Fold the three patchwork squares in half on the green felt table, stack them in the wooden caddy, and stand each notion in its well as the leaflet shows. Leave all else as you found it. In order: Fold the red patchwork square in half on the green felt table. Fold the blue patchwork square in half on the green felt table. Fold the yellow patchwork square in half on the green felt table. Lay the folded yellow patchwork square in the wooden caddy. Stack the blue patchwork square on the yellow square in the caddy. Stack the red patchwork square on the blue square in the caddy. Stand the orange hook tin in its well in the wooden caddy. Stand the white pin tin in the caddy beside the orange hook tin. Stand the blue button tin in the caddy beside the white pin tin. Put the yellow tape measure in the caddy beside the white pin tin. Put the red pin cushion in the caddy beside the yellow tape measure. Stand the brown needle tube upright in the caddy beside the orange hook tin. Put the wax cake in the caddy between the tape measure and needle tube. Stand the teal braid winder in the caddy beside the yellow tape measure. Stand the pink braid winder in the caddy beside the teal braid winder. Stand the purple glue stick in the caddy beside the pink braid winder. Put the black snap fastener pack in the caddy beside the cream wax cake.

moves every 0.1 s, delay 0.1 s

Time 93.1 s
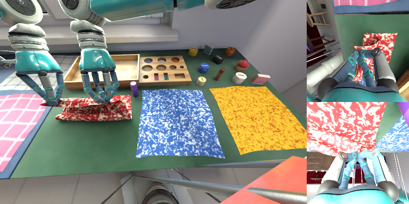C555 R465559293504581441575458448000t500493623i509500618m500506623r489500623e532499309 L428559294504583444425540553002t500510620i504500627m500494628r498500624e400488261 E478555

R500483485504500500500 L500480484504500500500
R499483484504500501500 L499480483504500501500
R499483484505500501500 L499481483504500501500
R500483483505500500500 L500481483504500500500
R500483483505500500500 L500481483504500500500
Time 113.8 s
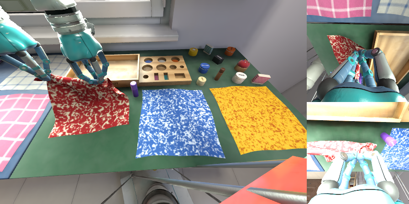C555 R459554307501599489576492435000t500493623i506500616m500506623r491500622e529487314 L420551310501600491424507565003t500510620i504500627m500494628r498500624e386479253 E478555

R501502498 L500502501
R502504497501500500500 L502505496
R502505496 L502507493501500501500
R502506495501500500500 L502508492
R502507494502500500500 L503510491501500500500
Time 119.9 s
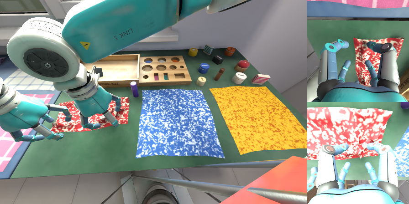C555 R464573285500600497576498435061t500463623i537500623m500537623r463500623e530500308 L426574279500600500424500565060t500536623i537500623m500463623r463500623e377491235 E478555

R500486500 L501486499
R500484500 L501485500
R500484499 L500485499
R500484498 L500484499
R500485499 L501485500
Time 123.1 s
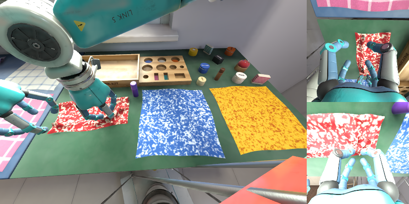C555 R464569287500600497576498435022t500482623i518500623m500517623r483500623e530497310 L426561279500600500424500565060t500536623i537500623m500463623r463500623e374483235 E478555

hold
R500500499
hold
R501500499
R501500500
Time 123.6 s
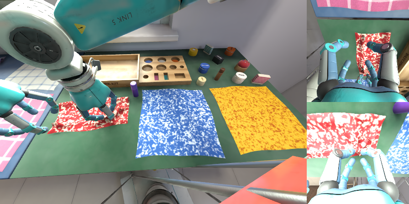C555 R464569287500600497576498435023t500482623i518500623m500518623r482500623e530497310 L426561279500600500424500565060t500536623i537500623m500463623r463500623e374483235 E478555

R500500500
R500500499
hold
hold
hold
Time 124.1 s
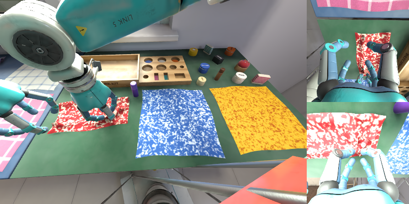C555 R464570287500600497576498435023t500482623i518500623m500518623r482500623e530498309 L426561279500600500424500565060t500536623i537500623m500463623r463500623e374483235 E478555

hold
R500499500
R500500500
hold
R500500499
R500500499
R501500499
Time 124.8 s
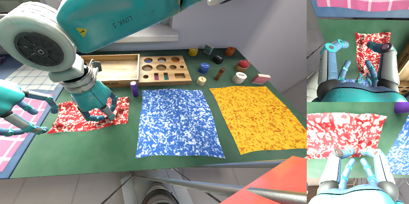C555 R464570287500600497576498435023t500482623i518500623m500518623r482500623e530498309 L426561279500600500424500565060t500536623i537500623m500463623r463500623e374483235 E478555

R501500499
hold
R500500500
hold
R500499499
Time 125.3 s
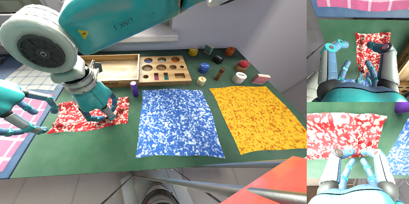C555 R464571287500600497576498435023t500482623i518500623m500518623r482500623e530498309 L426561279500600500424500565060t500536623i537500623m500463623r463500623e374483235 E478555

hold
R500499499
R500502500
R501505500
R501507500
R500508501
R500507501
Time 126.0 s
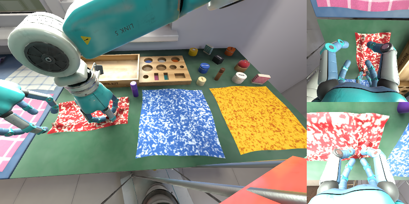C555 R464573287500600497576498435023t500482623i518500623m500518623r482500623e530499308 L426561279500600500424500565060t500536623i537500623m500463623r463500623e374483235 E478555

R501505500
hold
R500500499
R500500499
hold
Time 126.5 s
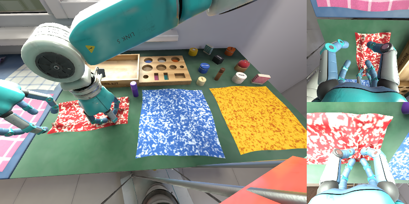C555 R464576287500600497576498435023t500482623i518500623m500518623r482500623e530500307 L426561279500600500424500565060t500536623i537500623m500463623r463500623e374483235 E478555

R500500499
hold
hold
R501499500
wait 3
R500499499
hold
R500500499
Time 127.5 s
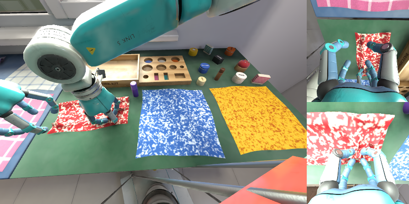C555 R464577287500600497576498435023t500482623i518500623m500518623r482500623e530501307 L426561279500600500424500565060t500536623i537500623m500463623r463500623e374483235 E478555

hold
R500500499
hold
R501500500
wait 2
Rt500498500i503500500m500503500r497500500
Rt500488499i511500500m500513500r489500500
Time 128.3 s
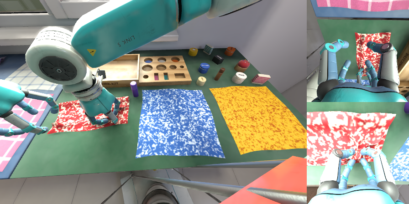C555 R464578287500600497576498435022t500482623i518500623m500518623r482500623e530501307 L426561279500600500424500565060t500536623i537500623m500463623r463500623e374483235 E478555

R502500499t500477499i519500500m500521500r481500500
Rt500473498i519500500m500520500r481500500
R502499499t500477498i516500500m500513500r484500500
R502499499t500485498i513500500r487500500
R502500499t500498500i507500500r490500500
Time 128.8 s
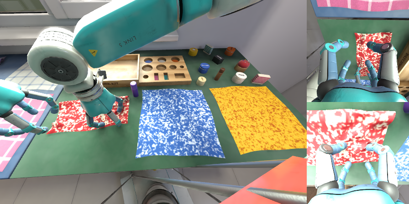C555 R465578287500600497576498435069t500455622i536500623m500538623r465500623e530501307 L426561279500600500424500565060t500536623i537500623m500463623r463500623e374483235 E478555

R503500499t500509501i488500498m500489498r509500498
Rt500526498i466500489m500469489r532500490
R502500499t500537490i452500475m500455476r548500476
R502499499t500534486i459500474m500460475r542500474
R502499499t500494504i520500508m500519508r481500508
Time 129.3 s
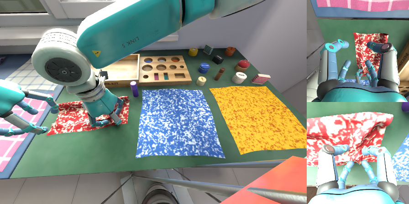C555 R466578287500600497576498435027t500473619i513500615m500514615r486500615e531502308 L426561279500600500424500565060t500536623i537500623m500463623r463500623e374483235 E478555

R502499499t500473509i541500514m500537512r463500512
R502500499t500469510i549500513m500543511r457500511
R503500500t500484502i524500504m500521503r479500503
Rt500490501i508500500m500504500r488500501
R502501500m500495499r493500500 L500499500
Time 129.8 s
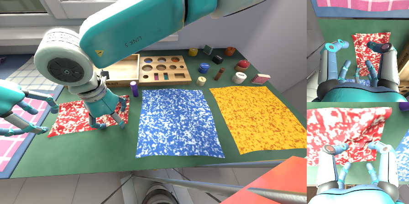C555 R467578287500600497576498435070t500462623i543500624m500545624r462500623e532501309 L426561279500600500424500565060t500536623i537500623m500463623r463500623e374483235 E478555

R502500499i497500500r493500501
R503500499i497500500
hold
hold
Rt500500501r498500500
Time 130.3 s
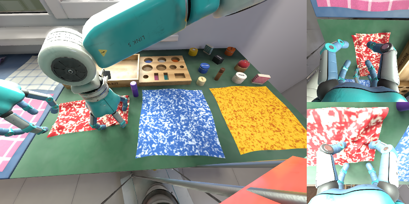C555 R468578287500600497576498435070t500457623i541500623m500540623r457500623e533501309 L426561279500600500424500565060t500536623i537500623m500463623r463500623e374483235 E478555

R501496499t500501500i499500500
R501490499r499500500
R500484500t500503499r502500500
R499481499r504500500
R500480499t500502500
R500479499
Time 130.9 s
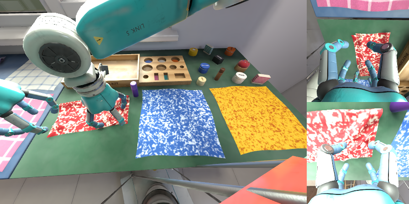C555 R468572287500600497576498435068t500459623i540500623m500540623r458500623e533499311 L426561279500600500424500565060t500536623i537500623m500463623r463500623e374483235 E478555

R500480499
R500481499
R500483499
R500487499
R500492499
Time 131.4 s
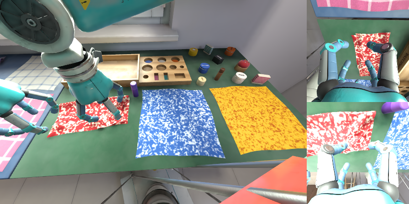C555 R468562287500600497576498435067t500460623i540500623m500540623r460500623e534494313 L426561279500600500424500565060t500536623i537500623m500463623r463500623e374483235 E478555

hold
hold
hold
B500500496
B500500484
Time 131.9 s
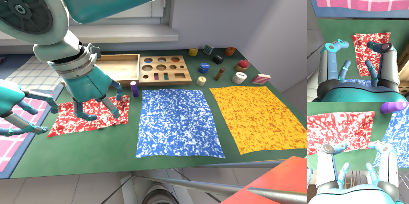C555 R468560287500600497576498435067t500460623i540500623m500540623r460500623e533493314 L426561279500600500424500565060t500536623i537500623m500463623r463500623e374483235 E478555

B500500467
R501499500 L502498500 B500499451
B500498441
R501499501 B500496435
B500494433
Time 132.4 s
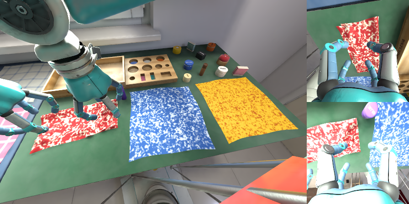C555 R468560287500600497574498432067t500460623i540500623m500540623r460500623e532492313 L426560281500600500427500568060t500536623i537500623m500463623r463500623e372482235 E478555

L500499500 B500492439
B500489449
B500487463
L500499499 B500485480
hold
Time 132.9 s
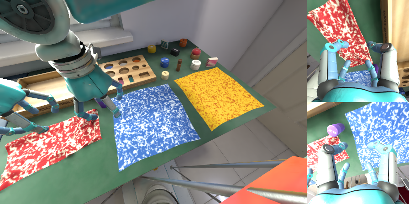C554 R467560288500600497575498434067t500460623i540500623m500540623r460500623e533493314 L425561281500600500425500566060t500536623i537500623m500463623r463500623e372483236 E478555

R500498498 L500498497
R500498498
hold
hold
L500499499
